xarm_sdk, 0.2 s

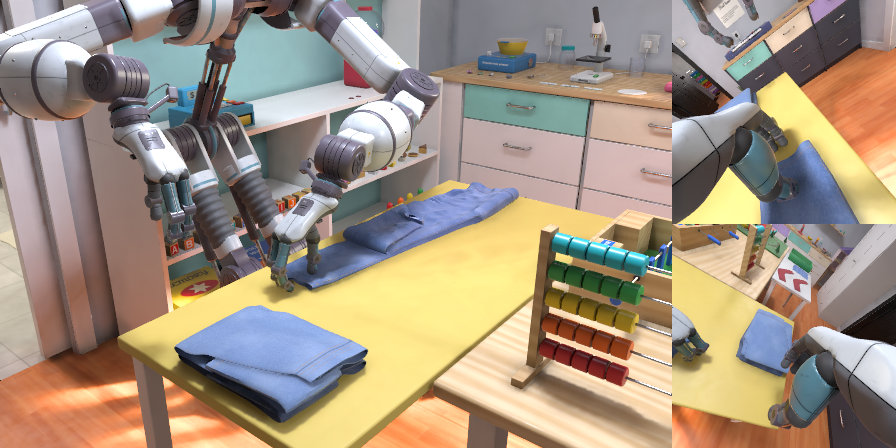R 465 -611 205, -9 1 -100, 97 -24 -9, 69, tips 21 14 153, 30 102 154, 6 103 155. L 538 -363 21, 0 1 -100, 6 100 1, 60, tips 21 -17 153, 30 -98 155, 6 -98 155. Base. Camera 1345 -1261 635, -57 73 -39, 79 61 -2
right.set_servo_cartesian([465.2, -611.0, 204.8, -174.6, 0.8, 76.3])
right.set_gripper_position(491)
right.move_thumb(21.3, 13.6, 152.8)
right.move_index(30.3, 102.4, 154.5)
right.move_middle(5.9, 103.0, 154.5)
left.set_servo_cartesian([538.0, -362.9, 20.7, 179.7, 0.1, 176.7])
left.set_gripper_position(432)
left.move_thumb(21.0, -17.1, 153.2)
left.move_index(30.2, -97.8, 154.9)
left.move_middle(5.5, -98.1, 154.8)
base.move(0.0, 0.0, 0.0)

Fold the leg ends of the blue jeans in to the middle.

right.set_servo_cartesian([465.8, -611.2, 204.3, -174.6, 0.8, 76.3])
right.set_gripper_position(493)
right.move_thumb(21.4, 13.3, 152.8)
right.move_index(30.2, 102.7, 154.5)
right.move_middle(5.9, 102.4, 154.6)
left.set_servo_cartesian([537.9, -361.9, 14.8, 179.7, 0.1, 176.7])
left.set_gripper_position(407)
left.move_thumb(22.0, -20.2, 153.2)
left.move_index(30.1, -95.9, 154.8)
left.move_middle(5.5, -96.1, 154.8)
base.move(-0.1, 0.1, 0.0)
